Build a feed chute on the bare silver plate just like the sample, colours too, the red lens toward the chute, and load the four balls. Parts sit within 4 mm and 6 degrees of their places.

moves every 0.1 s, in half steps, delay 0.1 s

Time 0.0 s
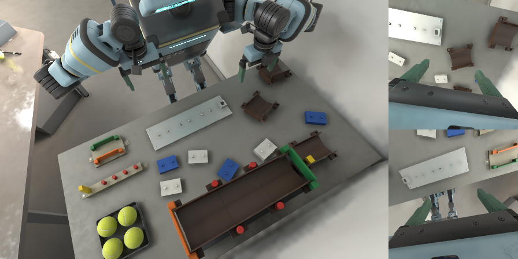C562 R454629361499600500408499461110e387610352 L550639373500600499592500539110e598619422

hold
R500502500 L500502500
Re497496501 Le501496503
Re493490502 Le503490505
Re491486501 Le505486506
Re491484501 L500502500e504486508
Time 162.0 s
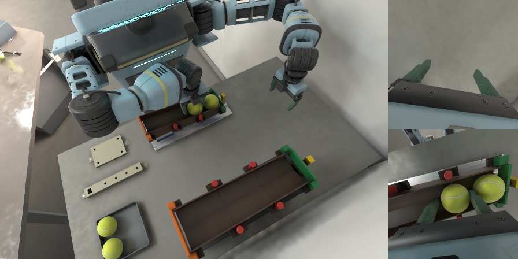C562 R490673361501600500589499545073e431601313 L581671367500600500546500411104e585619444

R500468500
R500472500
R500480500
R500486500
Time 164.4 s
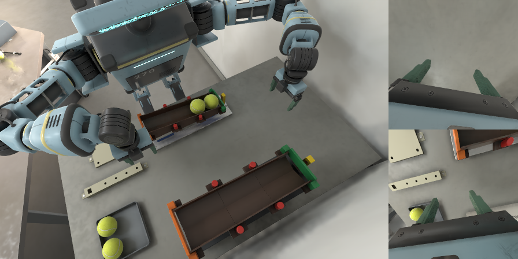C562 R444654296500600500590500544073e366604304 L581671367500600500546500411104e585619444

R429500398
R429500400
R429504400
R430510401
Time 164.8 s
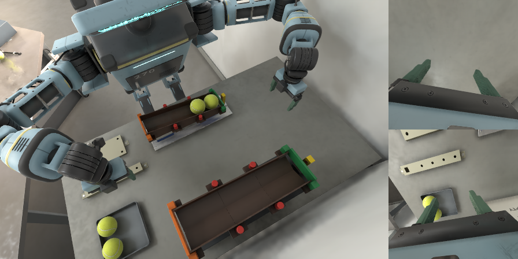C562 R429654274500600500590499544073e358608306 L581671367500600500546500411104e585619444

R434524404e491508503
R436542409
R450562426
R467582450498500499500
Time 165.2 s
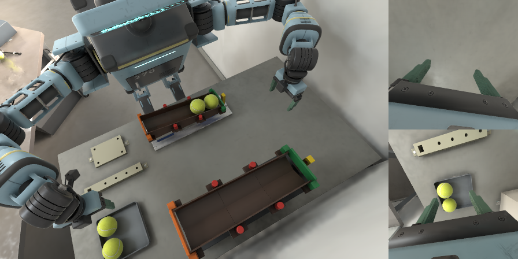C562 R416659256500600501590500544073e357610306 L581671367500600500546500411104e585619444

R486578472
R495556490
R503530499
R502512501
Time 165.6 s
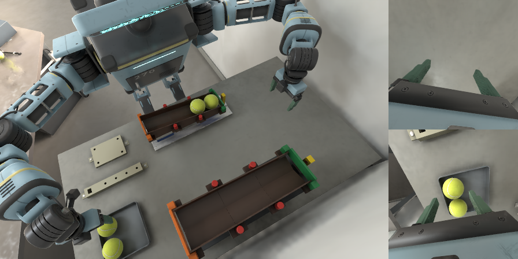C562 R411675249500600500590499544073e358617305 L581671367500600500546500411104e585619444

hold
hold
hold
hold
R499518502
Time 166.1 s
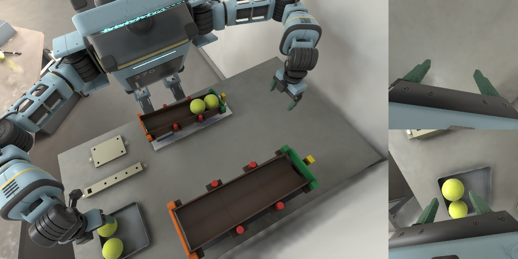C562 R411676249500600500590500544073e358617305 L581671367500600500546500411104e585619444

R499538502
R497550501
R500550500
R500540500
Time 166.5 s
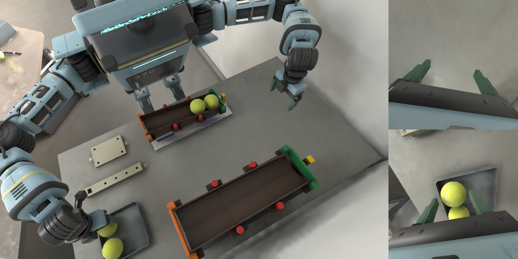C562 R411686250500600500590500544073e358621305 L581671367500600500546500411104e585619444

R500530500
R500516500
hold
hold
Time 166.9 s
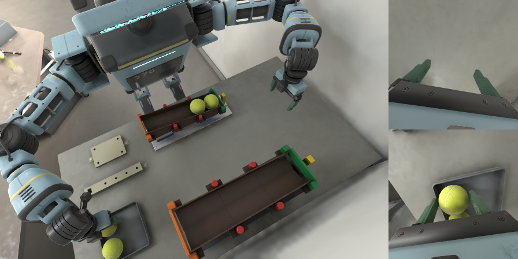C562 R411690250500600500590500544073e358623305 L581671367500600500546500411104e585619444

hold
hold
R500500500500500500478
hold
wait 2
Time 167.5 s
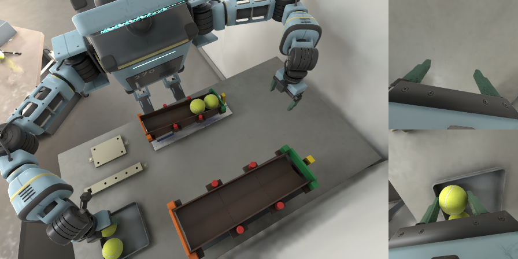C562 R411690250500600500590500544058e358623305 L581671367500600500546500411104e585619444

R500488500
R500470500
R500446500e500474500
R500424500e499464502
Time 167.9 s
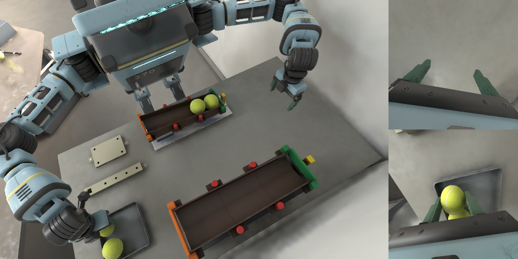C562 R411684250500600500590500544053e357620305 L581671367500600500546500411104e585619444

R505402506
R507388513
R518388529500500500497
R532400552
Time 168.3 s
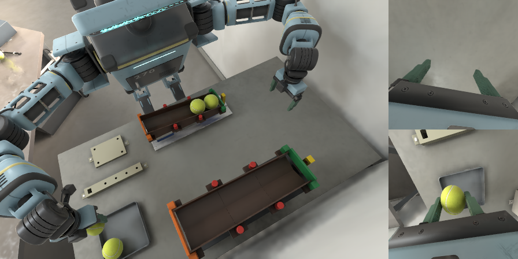C562 R413661253501600500590499544053e357612306 L581671367500600500546500411104e585619444

R546424575
R557450591e500470506
R563472599
R566488604
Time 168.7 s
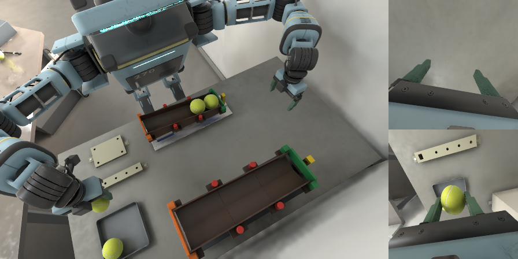C562 R424648271501600499590500544052e357605307 L581671367500600500546500411104e585619444

R565498606
R567500607
R567502607e538480491
R567502607502498501500e547478490
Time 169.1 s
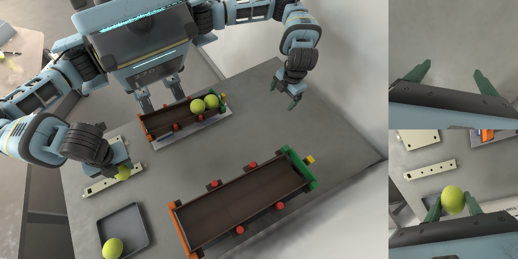C562 R438648294500600499590500544052e362602306 L581671367500600500546500411104e585619444

R567502607e558478489
R568502605e568476490
R567500607e576474492
R567500607e583472497
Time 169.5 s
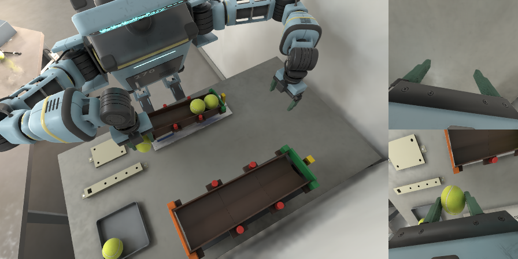C562 R453648317500600499589501545052e377597304 L581671367500600500546500411104e585619444

R567502607e592472501
R567502607e598472508
R568506605e604474516
R566512604e607482521
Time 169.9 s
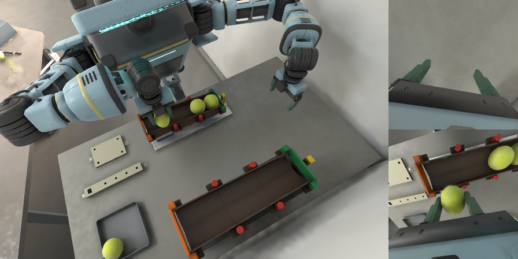C562 R467649340500600499589500545052e398591306 L581671367500600500546500411104e585619444

R554534588e593496518
R537570558503500499500e570520509
R518586529
R508578509
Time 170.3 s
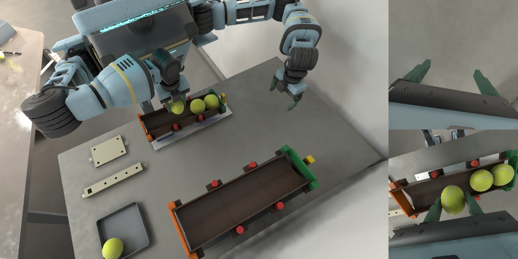C562 R475661354500600500589500545052e414593308 L581671367500600500546500411104e585619444

R502558501
R500540500
R500522500
hold
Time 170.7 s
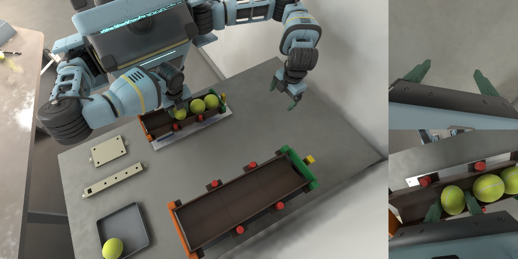C562 R476671354500600500589500545052e417598307 L581671367500600500546500411104e585619444

hold
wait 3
R498500499500500500522
hold
R500500500
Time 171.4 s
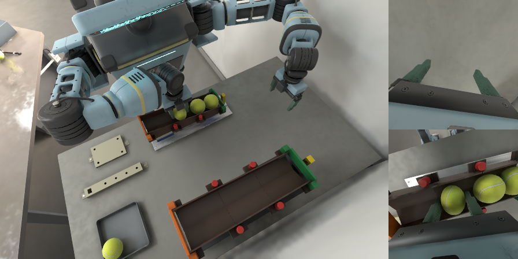C562 R475671354501600500589500545066e416599307 L581671367500600500546500411104e585619444

hold
hold
hold
hold
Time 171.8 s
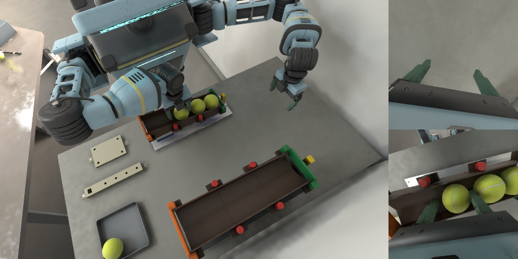C562 R475671354501600500589500545074e416599307 L581671367500600500546500411104e585619444

hold
R500492500
R500478500
R501470498
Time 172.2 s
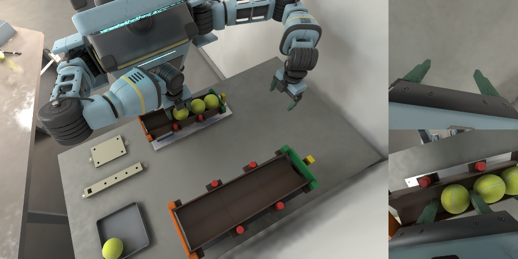C562 R475670354500600500589500545074e416598307 L581671367500600500546500411104e585619444

R500472500
R500480500
R500486500
R500490500
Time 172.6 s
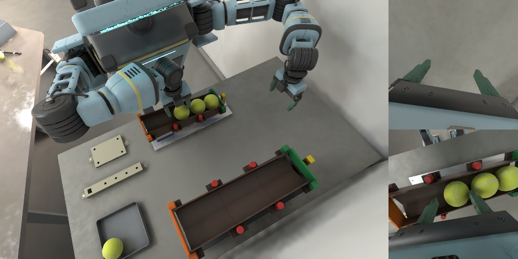C562 R475664354501600500589500545074e415595308 L581671367500600500546500411104e585619444

R500492500
R500492500
R500490500
R499482496
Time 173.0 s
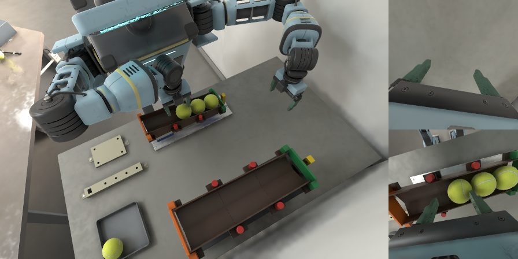C562 R475662354501600500589500545074e414594308 L581671367500600500546500411104e585619444

R495468490
R484464466
R468472429e429494484
R455482402
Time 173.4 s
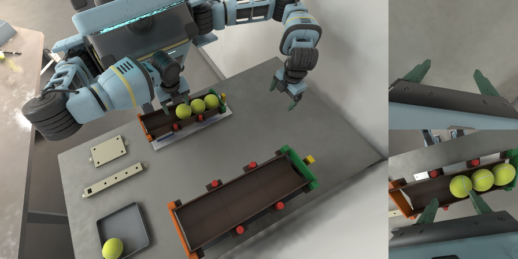C562 R473656348501600500589500545074e406592306 L582671367500600500546500411104e585619444

R450490392
R449496390
R449498390
R449500390
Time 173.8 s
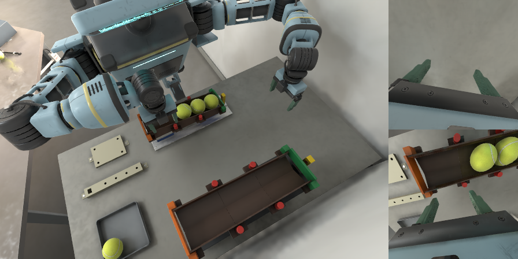C562 R462654325501600500589499545074e386598303 L581671367500600500546500411104e585619444

R449500390e432518502
R449500390e442514505
R450498392
R450500390
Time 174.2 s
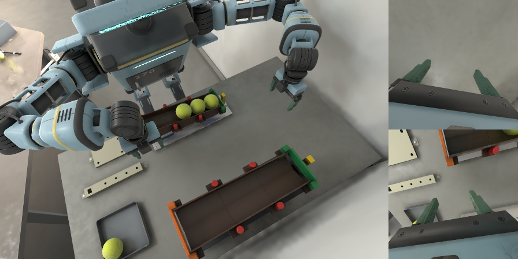C562 R453654304501600501589499545074e375601303 L581671367500600500546500411104e585619444

R450502390498502499500
R449500390
R449498390
R450500390e498504499
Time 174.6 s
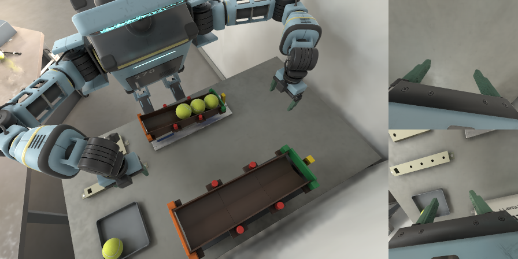C562 R441654280501600501590499544074e368605303 L581671367500600500546500411104e585619444

R450502390
R452504391
R452512391
R456526394
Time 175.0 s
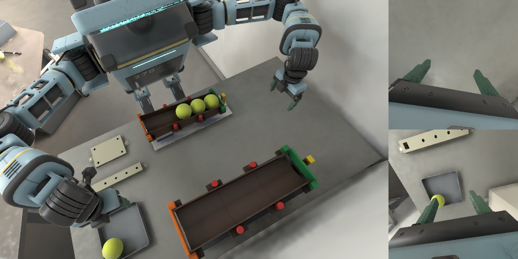C562 R429654253501600501590499544074e371607302 L581671367500600500546500411104e585619444

R458546401
R466568422
R480584450
R492578472
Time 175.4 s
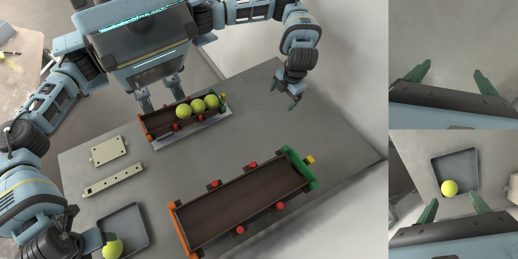C562 R420666234500600501590499544074e380615299 L581671367500600500546500411104e585619444

R499554489
R503528499
R502512501
hold
